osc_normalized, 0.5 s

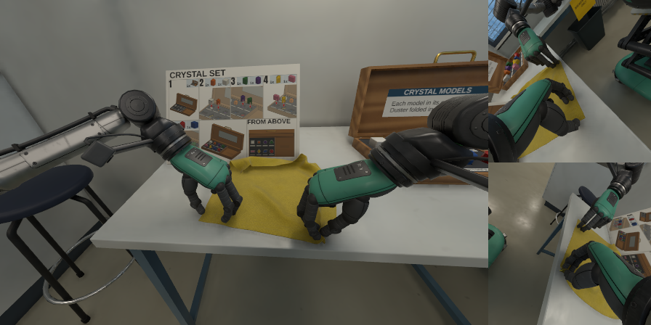R 486 -97 15, 1 1 -100, 20 98 1, 0, tips 14 44 122, 24 56 124, 5 56 125, -10 43 56, -22 42 51. L 519 105 15, -1 -1 -100, 17 99 -1, 40, tips 14 -18 124, 23 -74 125, 6 -74 125, -10 -40 66, -21 -39 59. Base. Head 6 5. Camera 292 10 266, 85 10 -51, 9 -99 -5

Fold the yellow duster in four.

[0.000, 0.000, 0.000, 0.000, 0.000, 0.000, 1.00, 0.000, 0.000, 0.000, 0.000, 0.000, 0.000, 0.000, 0.000, 0.000, 0.000, 0.000, 0.000, 0.000, 0.000, 0.000, -0.007, -0.046, 0.001, 0.004, -0.006, 0.002, 0.90, 0.003, -0.077, -0.019, 0.001, 0.053, -0.007, 0.000, 0.055, -0.013, 0.000, 0.000, -0.023, 0.004, -0.003, -0.019, 0.000, 0.000, 0.000, 0.000, 0.000]
